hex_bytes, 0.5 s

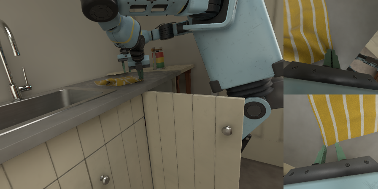R -123 108 1118, 0 100 0, -95 0 -31, 29. L -18 125 837, 2 86 50, 100 0 -5, 2. Base. Camera 1064, -3 26 96, 99 12 0

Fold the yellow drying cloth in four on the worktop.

8247D08C87FE80172FBBB800800800800800800FE7800800800
